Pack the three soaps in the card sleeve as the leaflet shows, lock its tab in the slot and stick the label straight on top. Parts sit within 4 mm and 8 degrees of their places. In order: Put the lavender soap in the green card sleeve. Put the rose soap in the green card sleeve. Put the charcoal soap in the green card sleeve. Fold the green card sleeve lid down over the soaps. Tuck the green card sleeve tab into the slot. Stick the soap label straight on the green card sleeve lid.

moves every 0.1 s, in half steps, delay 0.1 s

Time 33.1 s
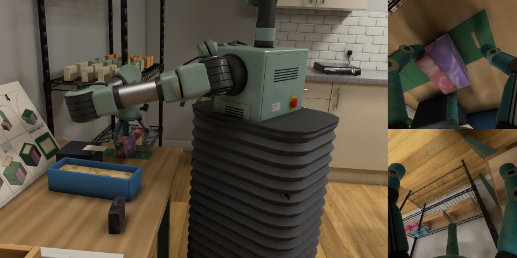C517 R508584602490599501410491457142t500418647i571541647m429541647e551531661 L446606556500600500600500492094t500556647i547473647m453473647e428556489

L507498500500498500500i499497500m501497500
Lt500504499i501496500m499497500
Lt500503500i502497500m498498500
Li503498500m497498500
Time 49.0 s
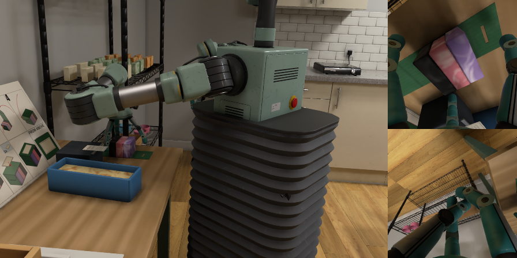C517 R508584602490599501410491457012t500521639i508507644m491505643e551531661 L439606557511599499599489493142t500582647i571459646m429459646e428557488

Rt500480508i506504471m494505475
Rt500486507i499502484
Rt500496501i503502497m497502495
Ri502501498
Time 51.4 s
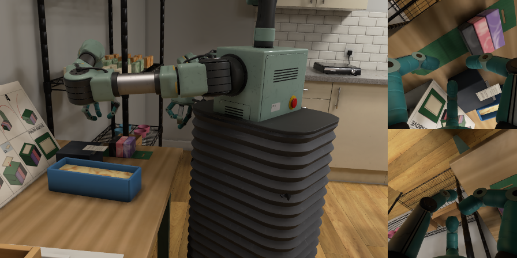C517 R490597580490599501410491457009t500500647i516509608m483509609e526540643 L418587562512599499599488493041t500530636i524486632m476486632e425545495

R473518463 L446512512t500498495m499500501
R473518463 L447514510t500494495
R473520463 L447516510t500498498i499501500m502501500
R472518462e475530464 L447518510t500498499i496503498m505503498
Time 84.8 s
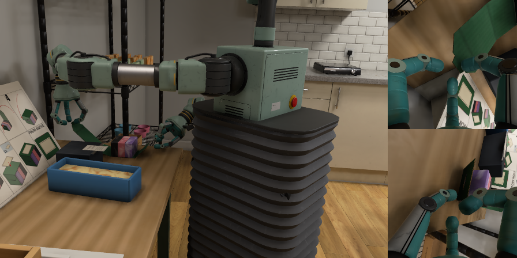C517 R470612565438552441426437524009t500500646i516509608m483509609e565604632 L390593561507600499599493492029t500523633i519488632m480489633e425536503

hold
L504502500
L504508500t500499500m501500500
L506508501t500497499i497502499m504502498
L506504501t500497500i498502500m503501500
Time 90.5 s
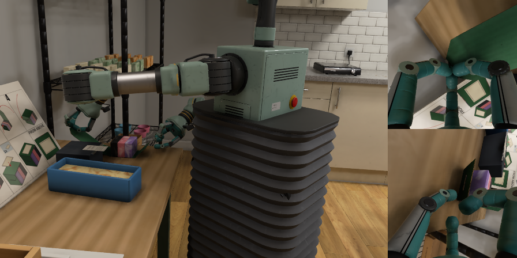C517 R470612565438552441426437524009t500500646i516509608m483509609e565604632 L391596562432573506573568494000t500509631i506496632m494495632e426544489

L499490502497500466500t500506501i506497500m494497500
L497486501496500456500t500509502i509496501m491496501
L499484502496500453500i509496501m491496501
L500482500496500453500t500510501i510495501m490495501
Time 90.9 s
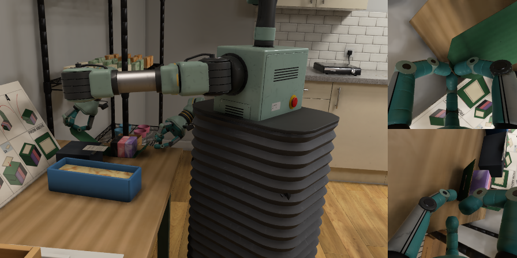C517 R470612565438552441426437524009t500500646i516509608m483509609e565604632 L390596561443582504582557493009t500514632i510493632m490493631e426542489

L502482501496500453500
L500482500497500451500t500504500
L499484502498500454500t500501500
L497488501497500458500
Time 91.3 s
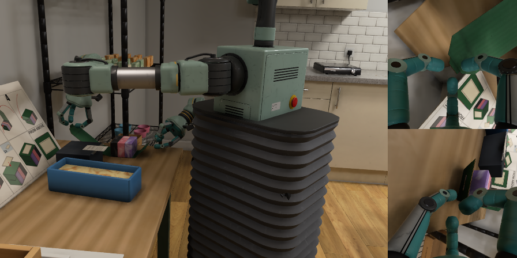C517 R470612565438552441426437524009t500500646i516509608m483509609e565604632 L391594561468595502594532492029t500523633i520489633m481489632e425538491

L496492502497502466500
L499494502497500477500
L500496500500500488500
L503498499500500496500
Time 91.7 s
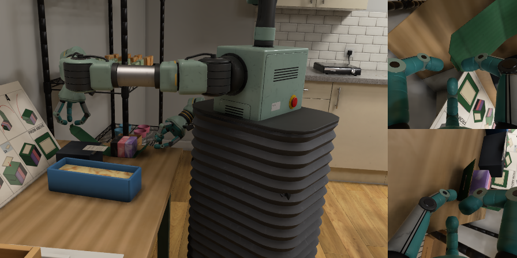C517 R470612565438552441426437524009t500500646i516509608m483509609e565604632 L390593562489599501599511491030t500523633i520489633m480489632e425536496

hold
hold
hold
L502506501498500487500
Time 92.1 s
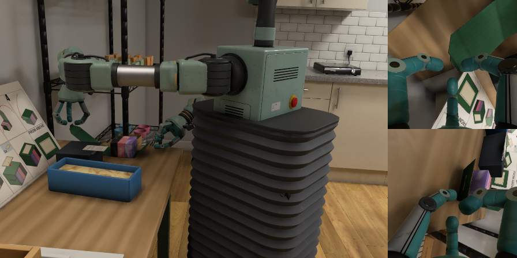C517 R470612565438552441426437524009t500500646i516509608m483509609e565604632 L390593562491600501599509491030t500523633i520489633m480489632e425537497

L502516501498500473500
L502526501496500465500
L504530500497500466500
L510528499497500475500
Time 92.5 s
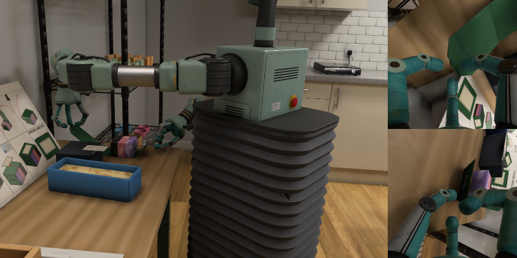C517 R470612565438552441426437524009t500500646i516509608m483509609e565604632 L390596562506600499599494491030t500523633i520488633m480489632e425538501

L518520497498500485500
L527506498
L533490496502500501500
L542474497500500507500
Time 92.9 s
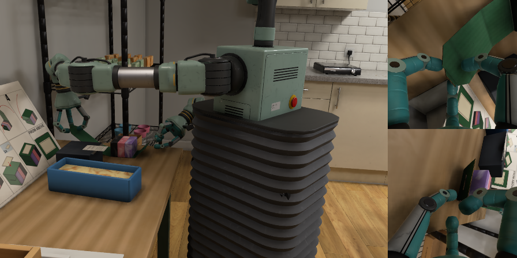C517 R470612565438552441426437524009t500500646i516509608m483509609e565604632 L393600561515599498598485491030t500523633i520488633m480489632e425540505

L550460495501500510500
L561452495500500512500
L570446493502500513500t500502500i501499500m499499500
L582442492503500511500
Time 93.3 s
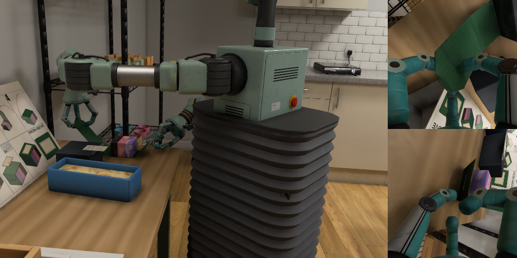C517 R470612565438551441426437524009t500500646i516509608m483509609e565604632 L401594561509600499599491491030t500523633i520488633m480488632e425537498

L592440488501500510500t500504500i503498500m497498500
L603446488501500510500
L609456489501500510500t500503500i503498500m497498500
L617468489500500507500t500503500i503499500m497499500
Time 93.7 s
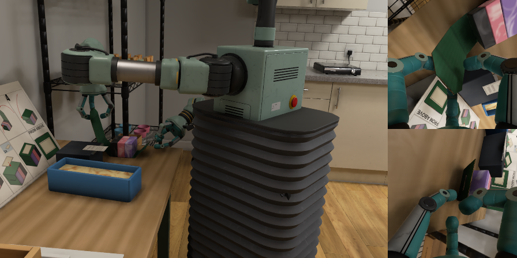C517 R470612565438551441426437524009t500500646i516509608m483509609e565604632 L416585559502600500600498491037t500527633i523487633m477487633e425530490

L617480489t500503500i503499500m497499500
L614492490t500503500i503499500m497498500
L607504490e499498509
L594514492m499499500
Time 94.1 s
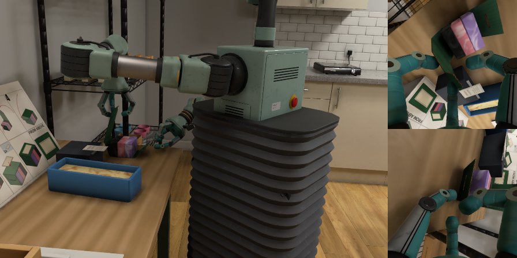C517 R470612565438551441426437524009t500500646i516509608m483509609e565604632 L435582557499600500600501491044t500530633i526485633m474485633e426526488

L579516494t500502501i502498501m498499501
L550492495t500502501i502499501
L523458497t500503502i504498503m496498504
L500426500t500506506i505497506m495497506
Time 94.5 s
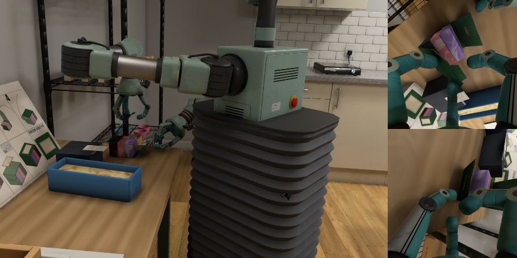C517 R470612565438552441426437524009t500500646i516509608m483509609e565605632 L447583556500600500600500491048t500532633i528484634m472484633e426526489

L485412502500502500500t500504505i504498504m496498504
L464422502499520497500t500509510i509495510m491495510
L444442503499542497500t500508508
L425462501500560496500
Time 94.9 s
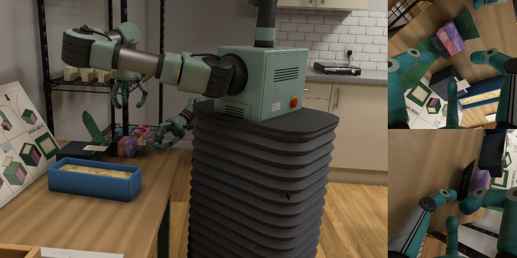C517 R470612565438551441426437524009t500500646i516509608m483509609e565605632 L443571557501600500599500486066t500540642i536479643m464479643e427518489

L416474500500568496500i502499502m498499502e496526500
L410482497500572496500e494532506
L409486496502572497500t500502500
L409492496502572497500
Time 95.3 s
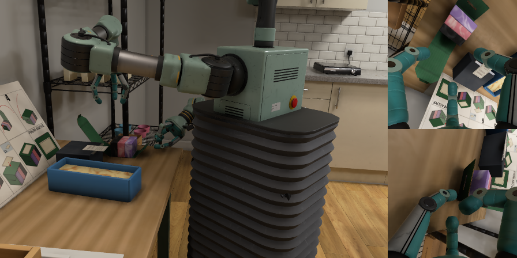C517 R470612565438552441426438524009t500500646i516509608m483509609e564605632 L429567557504600500586497449075t500545646i540477646m460477646e427521488

L409498496502572497500
L409502496502574497500
L408506498504574498500
L409510496505574496500
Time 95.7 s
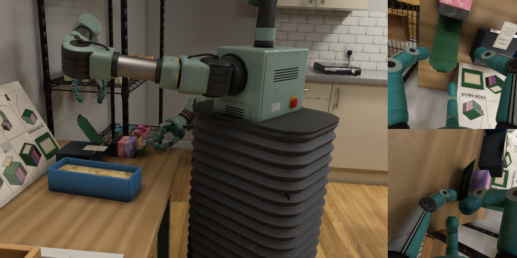C517 R470612565438552441426437524009t500500646i516509608m483509609e565605633 L413566556507600499557496418076t500546646i540477646m460477646e426526490

L410514497505572496500e497522540
L412520498507572497500e496520549
L414522499507570497500e498518553
L429524501505562499500e499526556
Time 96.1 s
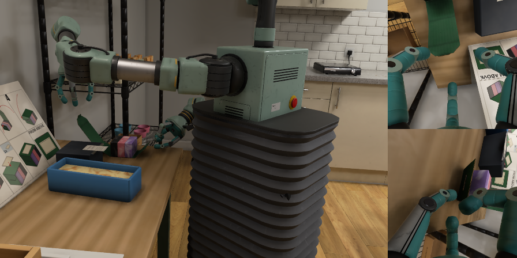C517 R470612565438552441426437524009t500500646i516509608m483509609e565605633 L397569556510600499519498402076t500546646i540477646m460477646e425529496

L447520503505548499500
L471516501503530499500
L488506500
hold
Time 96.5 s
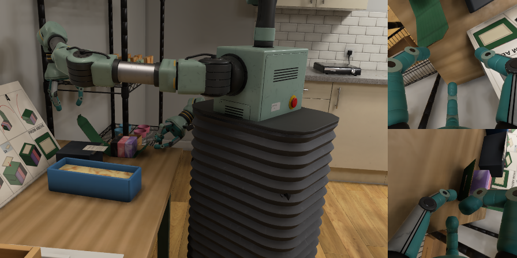C517 R470612565438552441426438524009t500500646i516509608m483509609e565605632 L388573556512599499492500400076t500546646i540477646m460477646e425533503

hold
hold
hold
R505498503 L485528502
R507500504 L469560505
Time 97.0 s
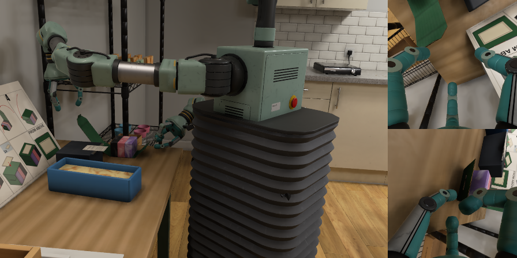C517 R470612565438552441426437524009t500500646i516509608m483509609e565605633 L388573556511599499491500400076t500546646i540477646m460477646e425533504

R504502505 L472588504
R496502502 L487590502
R487500499 L513564498
R479498496 L533530496
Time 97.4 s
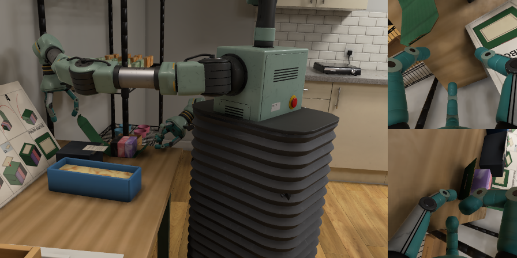C517 R470613566438552441426438524009t500500646i516509608m483509609e565605633 L383586557512599499491500400076t500546646i540477646m460477646e425541508

R472494497 L555496494
R466490498 L571478494
R464488502 L590472491
R464486502 L601472491
